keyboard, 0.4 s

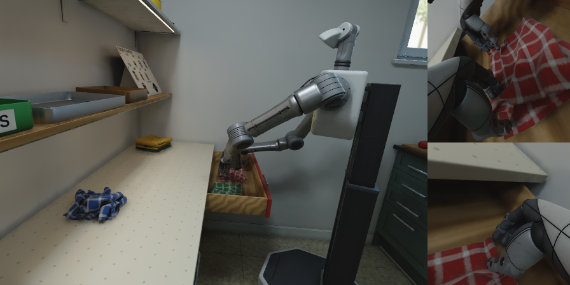R 126 602 1638, -12 99 -6, -59 -2 81, 31, tips 15 27 135, 24 74 135, 6 74 136, -11 75 131. L 108 607 1444, -15 98 9, 7 10 -99, 44, tips 14 -20 134, 25 -80 136, 7 -81 135, -12 -81 132. Base. Camera 1313, 2 26 97, 100 -7 0

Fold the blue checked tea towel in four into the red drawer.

R> r37 s1 q1 L> r37 s4
